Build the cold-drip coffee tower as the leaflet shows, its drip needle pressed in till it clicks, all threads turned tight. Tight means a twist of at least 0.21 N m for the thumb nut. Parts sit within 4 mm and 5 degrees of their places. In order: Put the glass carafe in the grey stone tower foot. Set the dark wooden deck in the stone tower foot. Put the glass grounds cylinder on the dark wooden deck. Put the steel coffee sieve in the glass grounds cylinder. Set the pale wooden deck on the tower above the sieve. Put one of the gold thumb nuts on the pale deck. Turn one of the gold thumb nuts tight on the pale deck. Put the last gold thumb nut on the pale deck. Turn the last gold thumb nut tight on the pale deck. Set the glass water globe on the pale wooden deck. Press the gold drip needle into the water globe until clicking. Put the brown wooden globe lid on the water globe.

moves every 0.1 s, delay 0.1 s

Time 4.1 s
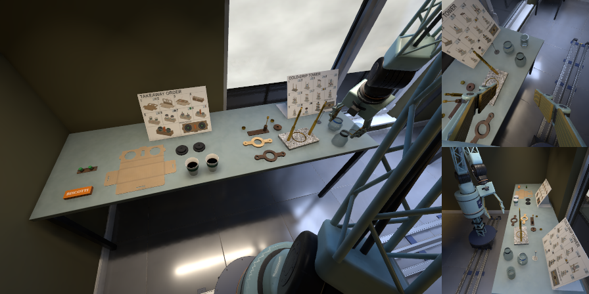C549 R649640407523591535560516421103e596461325

R538521520505483490477
R537522520506484490500
R536523521506484489500
R535524521506484489500
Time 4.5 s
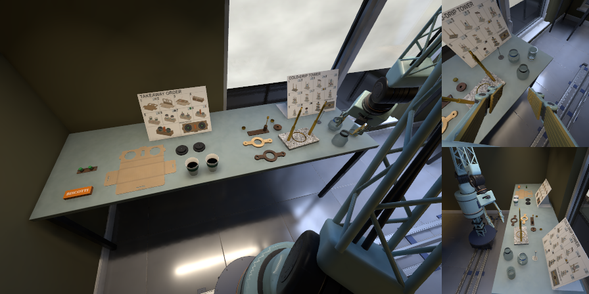C549 R663650416524586546579510439074e609471333

R535524521506484490500
R536525522507485491500
R537526523507487491500
R533527523505492494500
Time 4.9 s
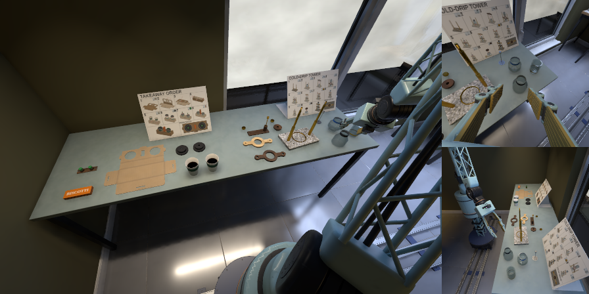C549 R678660425523579557591502459074e625484340

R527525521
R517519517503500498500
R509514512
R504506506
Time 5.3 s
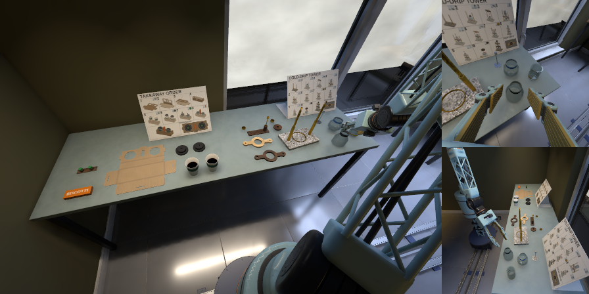C549 R688670433523576560593500464074e636497346

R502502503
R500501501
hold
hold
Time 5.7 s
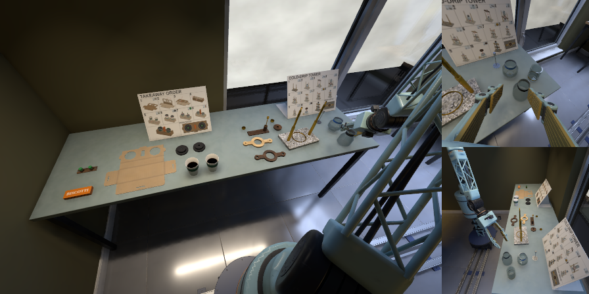C549 R688671434524575561593500463074e637499348

hold
R509501502
R517502503
R521503504501500500500
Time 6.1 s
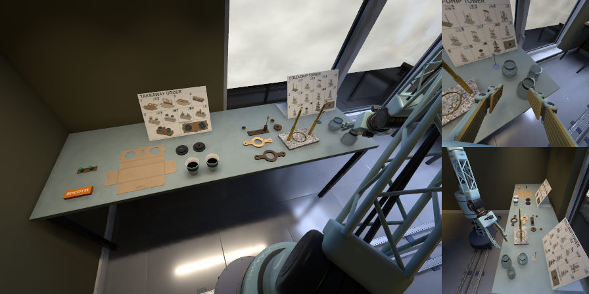C549 R691672435525575561593500463074e637500348

R519502503
R513501502
R508501502
R504500501
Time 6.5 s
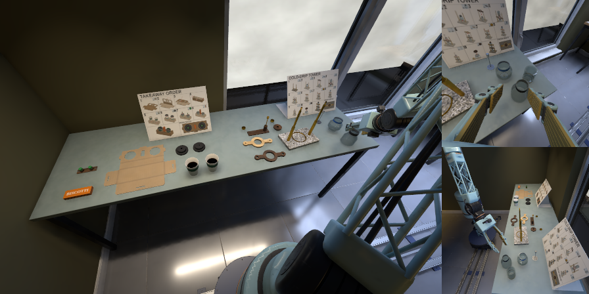C549 R697673436524575562593500463074e641503347

R503501500
hold
R501500500
hold
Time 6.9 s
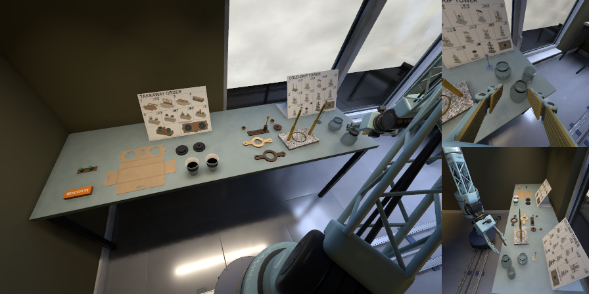C549 R698673436524575562593500463074e642503347

hold
R511503504501500499500
R521507508
R522515513501500500500
R515519517
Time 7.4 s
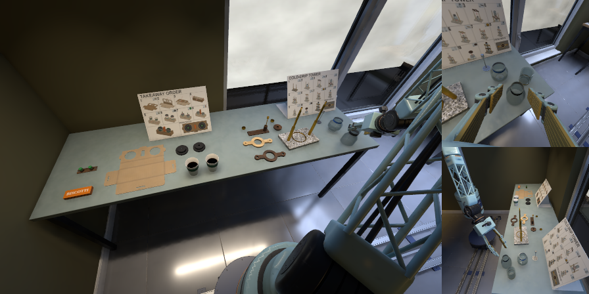C549 R704675438525574562593500463074e644506347

R509520518
R507518517
R505513513
R504510509
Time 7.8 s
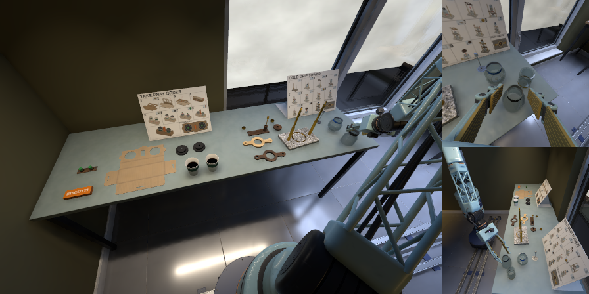C549 R708683445524574563593500463074e648515352

R502505505
hold
hold
R500500500500500499460
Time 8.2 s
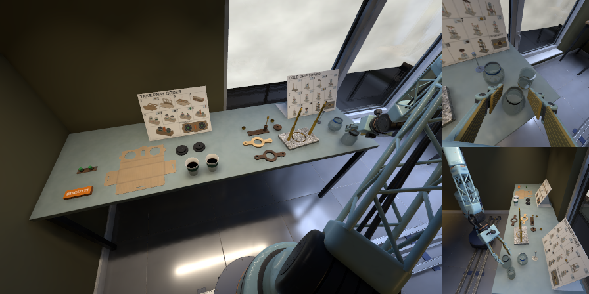C549 R708685447525574563593500463074e649518354

R500500500500500500460
R500500500500500500460
R500500500500500500460
R500500500500500500460
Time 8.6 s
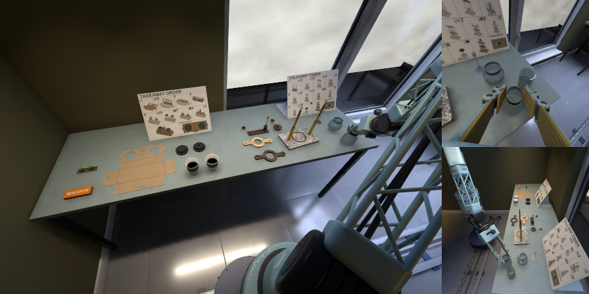C549 R708685447525574563593500463047e649518354

R500500500500500500490
R500500500500500500490
R500500500500500500490
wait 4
R496487499
R488475498
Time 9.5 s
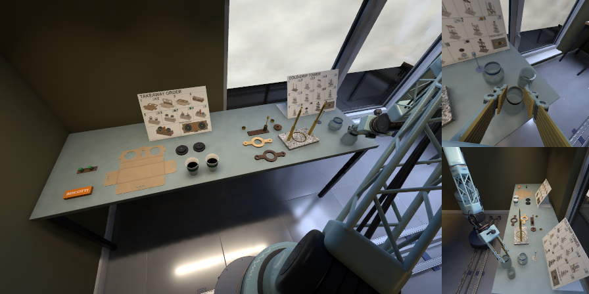C549 R708685447525574563593500463047e649518354

R470473494500498500500
R454482490500494500500
R445489489500490500500
R442491488500486501500
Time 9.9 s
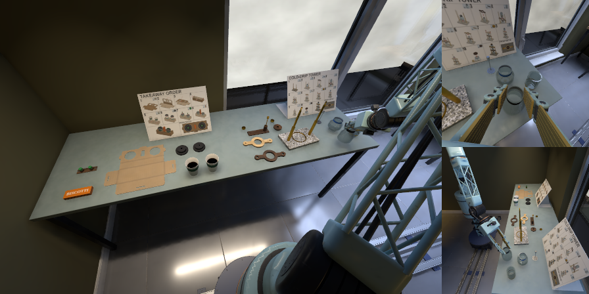C549 R695675444524573564594498467047e642508352

R442493489499483502500
R442493490499482502500
R440493491499482502500
R441493494500483502500
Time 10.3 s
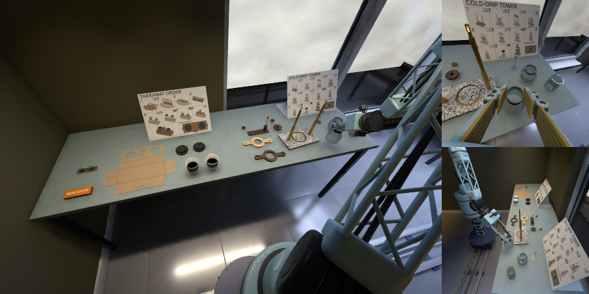C549 R671672439510573567599498488047e635500350

R441494499500483502500
R442494505500482502500
R445497516499482502500
R450498526500484502500
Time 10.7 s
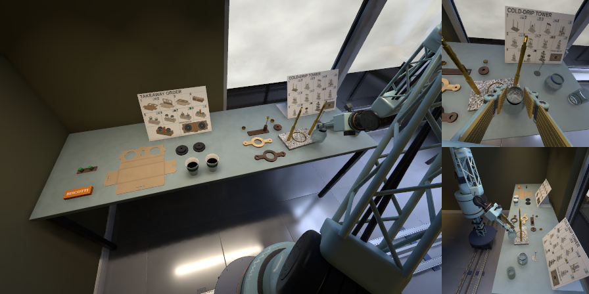C549 R647669439495574567599498510047e629496351

R458502532500489502500
R468505530501493501500
R481509520
R492513510
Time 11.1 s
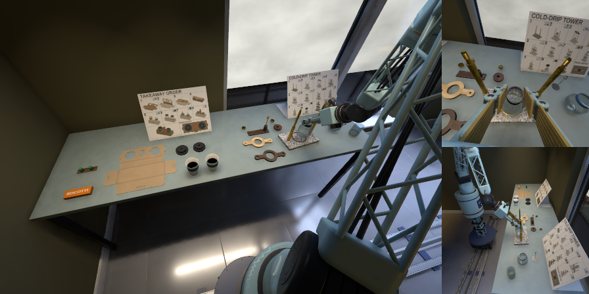C549 R631670451484574565597499524047e621497358

R498510503
R499506501
hold
hold
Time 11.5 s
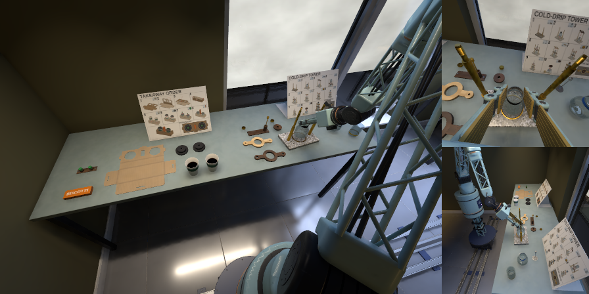C549 R630674452484573566597499525047e621501362

hold
R500504499499500500500
R500509499
R500511500
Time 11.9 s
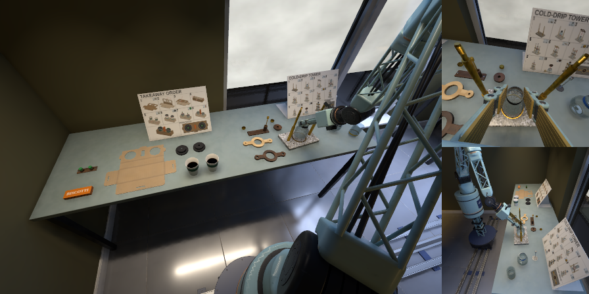C549 R630675452484574565597500525047e621501362

R500509500
R500507499
R500505499
R500503500
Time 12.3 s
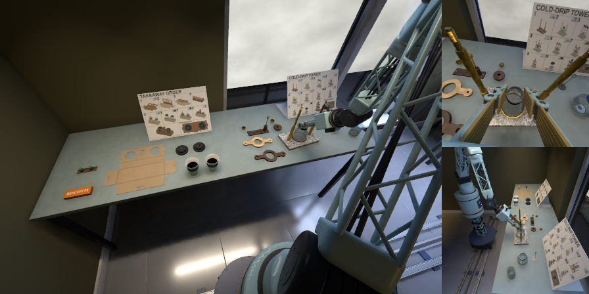C549 R630679452484574565597500525047e622504364

R500502500
hold
hold
R500501500500500500515
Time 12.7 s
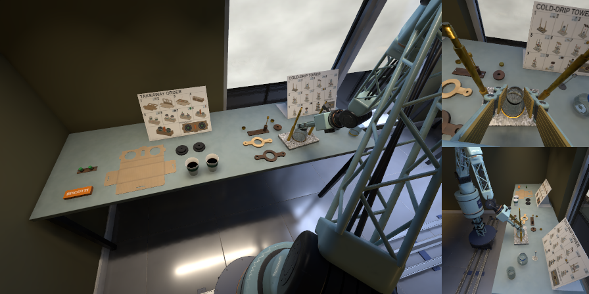C549 R630679452484574566597500524047e622505364

hold
hold
hold
hold
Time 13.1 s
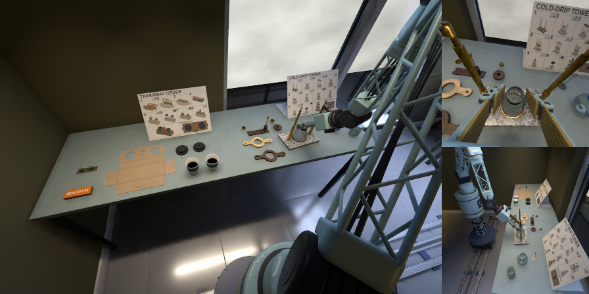C549 R630680452484574566597500524062e623506364

hold
R502490491
R502480481
R496471469499501501500
R488474465496502502500
R482479467492506505500
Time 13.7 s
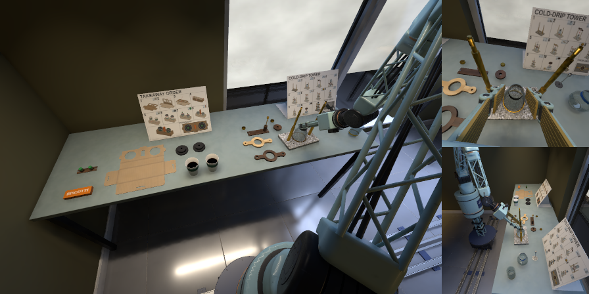C549 R629672445484574566597500524062e622498358

R479485472489510507504
R480491478487512508500
R483492481487514507507
R484493482487515506500
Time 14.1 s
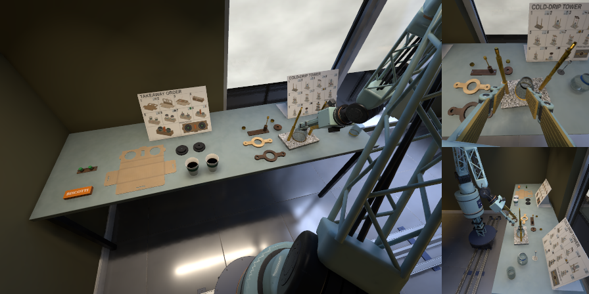C549 R622665433486580558599510510066e613486351

R484493483487515504504
R483493483488515503500
R482494482488516502503
R480497483489517501500
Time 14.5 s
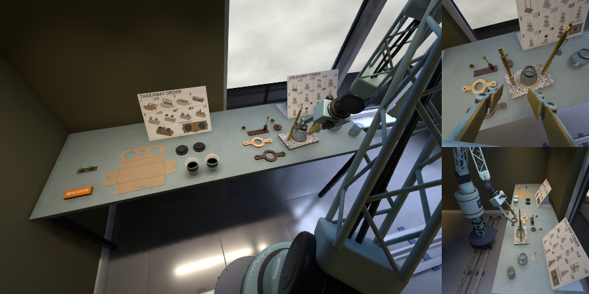C549 R616662426492588547598516486073e602478348

R480499484489517500504
R478501485490517499500
R477502485491517498504
R474506485491518496500
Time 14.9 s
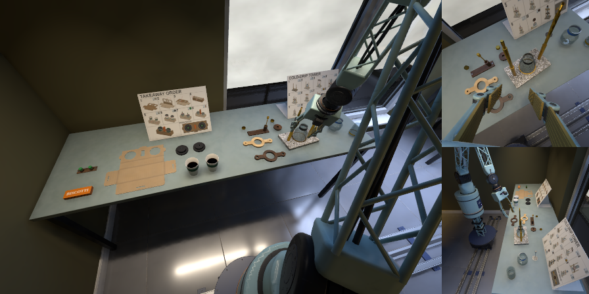C549 R608660419501594535591514461080e589473347

R473509487492518495504
R475511490494516494500
R479511492496513494500
R481510494498512494504
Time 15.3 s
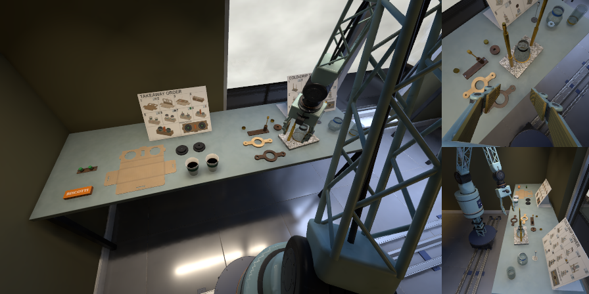C549 R598663414514596524579504438088e575472351

R478512495499514493500
R476515495500515492505
R474517497501516490500
R474517498503516489500
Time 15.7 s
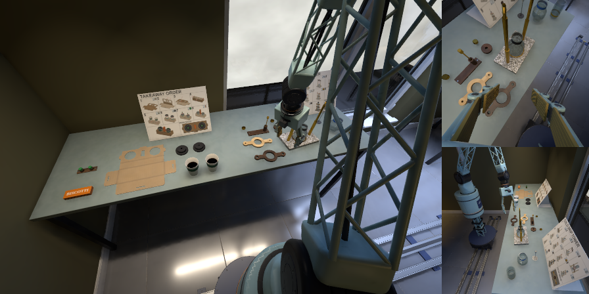C549 R589667412527594519565496424097e562476358

R474518499505515488500
R474518500508513488500
R472520500510512488500
R469522500511510489503
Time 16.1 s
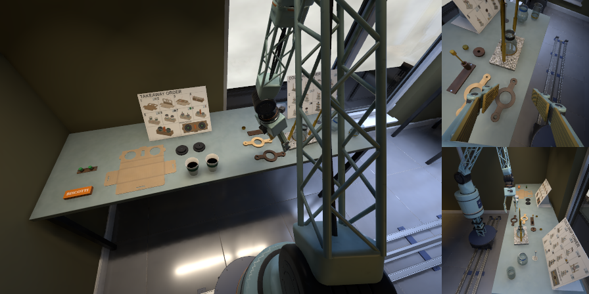C549 R578675411545587518546494411097e542486369

R470526501508506492503
R473529502504501495503
R486526503501499498503
R497520503
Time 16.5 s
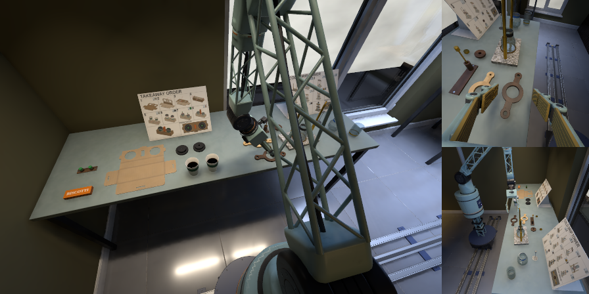C549 R566685411557579522537500407100e521501379

R504511501
R503505501
hold
hold
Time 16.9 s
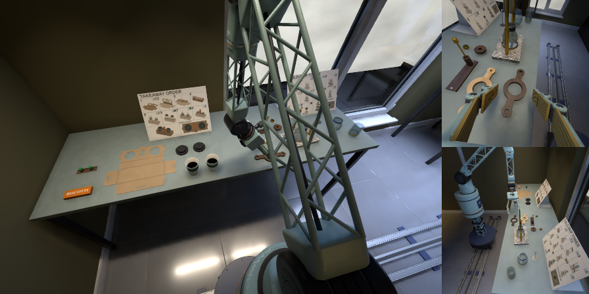C549 R566691412557579523537499407100e520507383

R500501500
hold
hold
hold
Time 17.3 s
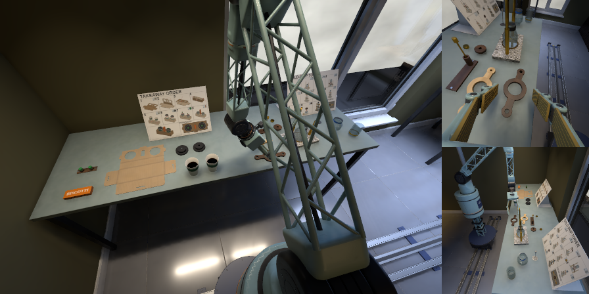C549 R566691412557579523538500407100e520507383

R506507502
R513515505
R517521507
R516521506
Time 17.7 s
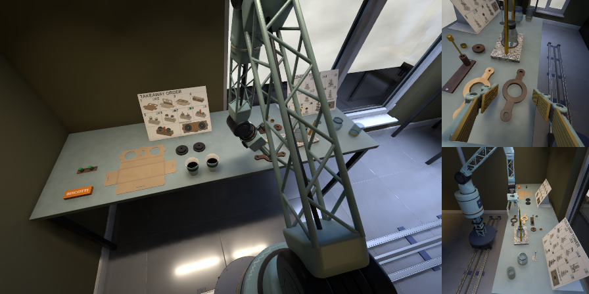C549 R570695414557579522537499407100e522510385

R514519505501499500500
R512516505
R508512503
R506509503
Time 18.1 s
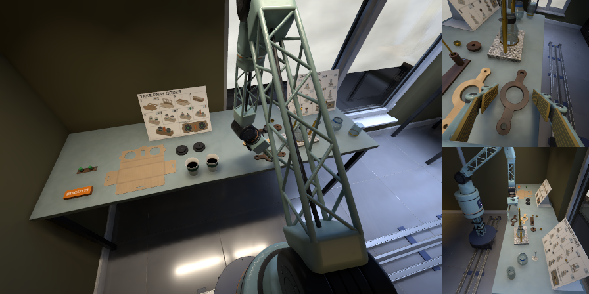C549 R575703416557579523538500407100e527517392

R504505502
hold
hold
R499500500500500500460
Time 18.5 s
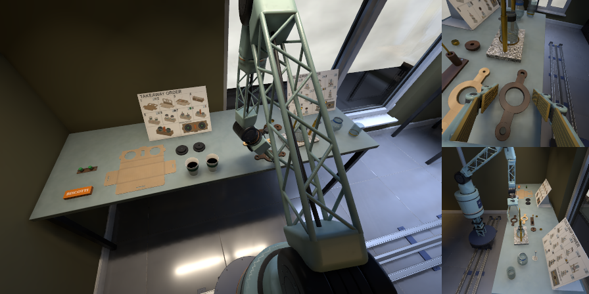C549 R577705416557579523538500407100e529520393

R500500500500500500460
R500500500500500500460
R500500500500500500460
R500500500500500500490
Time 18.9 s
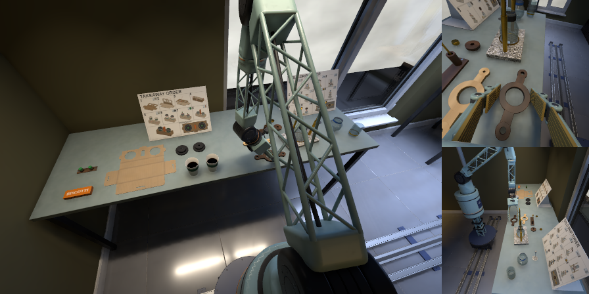C549 R577705416557579523538500407086e529520393

R500500500500500500490
R500500500500500500490
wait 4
R502486500
R505471501
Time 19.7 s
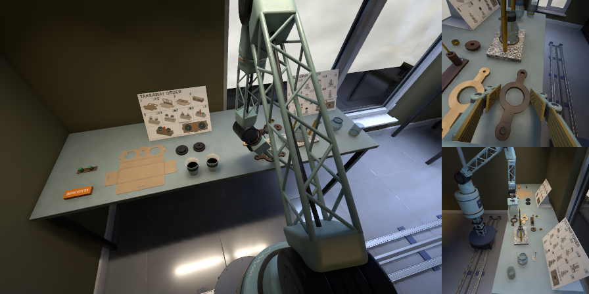C549 R577704416557579523538500407086e529520393

R514458503
R524455506
R531455507499499500500
R533454508500498499500
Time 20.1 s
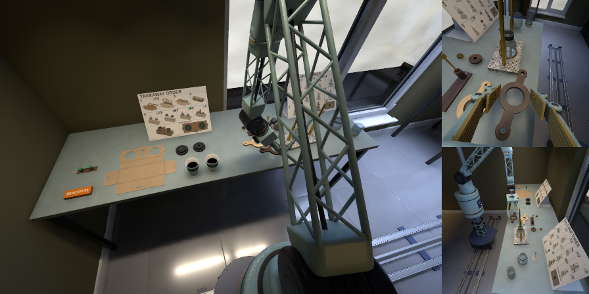C549 R583687418556579523539500408086e536505385

R533454508501497499500
R533454508500497499500
R533454508500497499500
R533454509500497499500
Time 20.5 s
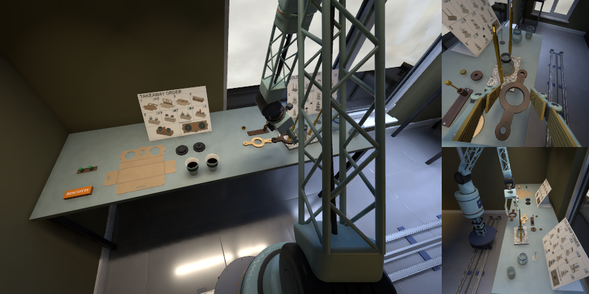C549 R597668422555580526543500410086e549488372

R533454509501497499500
R532454510501497499500
R533455512501497499500
R533455514500497499500
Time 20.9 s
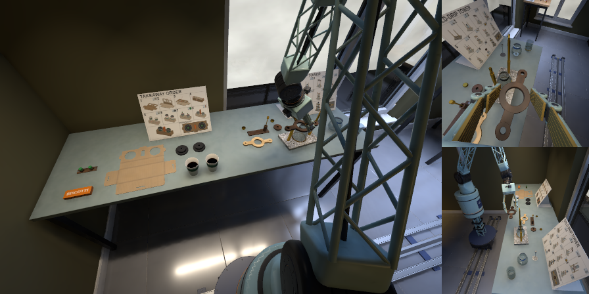C549 R611649426553580529547500412086e560475357

R533457518500497499500
R531460523501497499500
R526468533501497498500
R521478541501497498500
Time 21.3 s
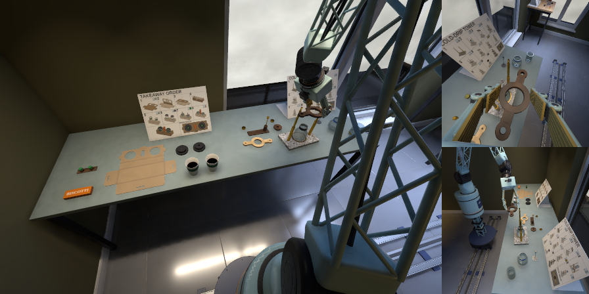C549 R624632434552580531551500414086e567466345

R514491545
R509502540502498498500
R504509526
R501512513
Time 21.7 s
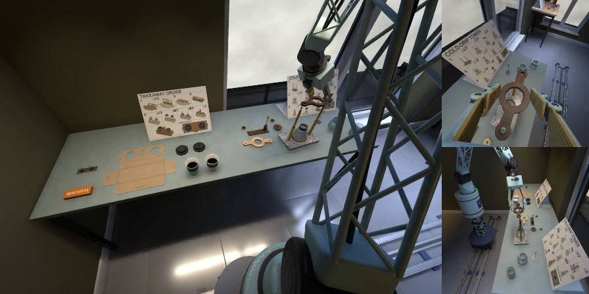C549 R629629451552580531553499415086e570470349

R500509504502499499500
hold
R499502499
hold
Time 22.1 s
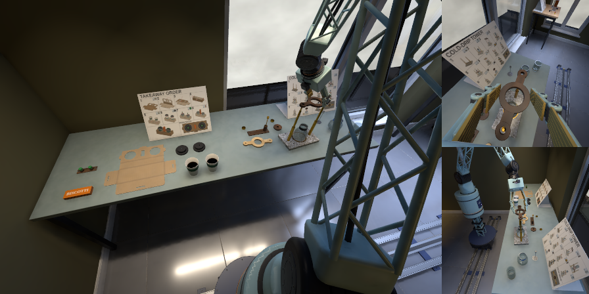C549 R629632453552578533554500416086e571473353

R500501500
hold
hold
hold
R500502500
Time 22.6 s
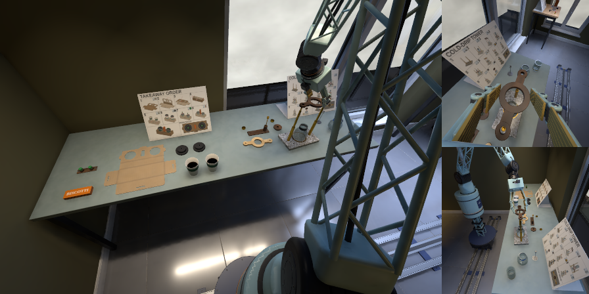C549 R629632453552579533554500416086e571473353

R500505501
R501508501
R501509500
R500510500
